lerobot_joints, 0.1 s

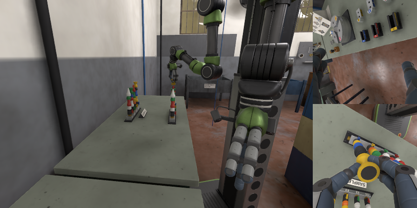R joints 64 -13 132 -7 -90 -168, 204 -493 269, -4 17 -98, -21 96 18, 10, tips 0 -14 144, 12 13 147, -12 13 147. L joints 43 -6 116 0 -105 0, 405 523 242, 52 49 -70, -51 -47 -72, 126, tips 0 75 145, 12 -74 147, -12 -74 147. Torso joints 800. Base. Camera 609 726 462, -20 -93 -29, -98 21 0
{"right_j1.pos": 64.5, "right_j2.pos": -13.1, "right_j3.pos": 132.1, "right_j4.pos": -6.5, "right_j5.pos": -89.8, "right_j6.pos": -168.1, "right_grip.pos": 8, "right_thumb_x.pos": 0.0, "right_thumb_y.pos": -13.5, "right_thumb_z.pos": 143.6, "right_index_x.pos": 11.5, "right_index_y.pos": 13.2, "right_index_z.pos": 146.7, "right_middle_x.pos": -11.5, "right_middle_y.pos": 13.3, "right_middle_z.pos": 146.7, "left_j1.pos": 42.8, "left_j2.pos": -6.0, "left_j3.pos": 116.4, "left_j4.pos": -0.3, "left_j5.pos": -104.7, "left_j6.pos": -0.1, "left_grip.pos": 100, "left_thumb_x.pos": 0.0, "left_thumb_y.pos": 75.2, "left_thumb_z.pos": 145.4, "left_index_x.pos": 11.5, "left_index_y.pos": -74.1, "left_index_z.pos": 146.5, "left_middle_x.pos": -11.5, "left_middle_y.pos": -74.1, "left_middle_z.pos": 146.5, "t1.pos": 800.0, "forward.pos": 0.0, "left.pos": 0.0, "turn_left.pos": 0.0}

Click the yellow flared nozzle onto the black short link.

{"right_j1.pos": 64.7, "right_j2.pos": -13.5, "right_j3.pos": 131.6, "right_j4.pos": -6.9, "right_j5.pos": -88.9, "right_j6.pos": -168.1, "right_grip.pos": 0, "right_thumb_x.pos": 0.0, "right_thumb_y.pos": 7.7, "right_thumb_z.pos": 132.8, "right_index_x.pos": 11.5, "right_index_y.pos": -6.1, "right_index_z.pos": 138.0, "right_middle_x.pos": -11.5, "right_middle_y.pos": -6.0, "right_middle_z.pos": 138.0, "left_j1.pos": 42.8, "left_j2.pos": -6.0, "left_j3.pos": 116.4, "left_j4.pos": -0.3, "left_j5.pos": -104.7, "left_j6.pos": -0.1, "left_grip.pos": 100, "left_thumb_x.pos": 0.0, "left_thumb_y.pos": 75.2, "left_thumb_z.pos": 145.4, "left_index_x.pos": 11.5, "left_index_y.pos": -74.1, "left_index_z.pos": 146.5, "left_middle_x.pos": -11.5, "left_middle_y.pos": -74.1, "left_middle_z.pos": 146.5, "t1.pos": 800.0, "forward.pos": 0.0, "left.pos": 0.0, "turn_left.pos": 0.0}
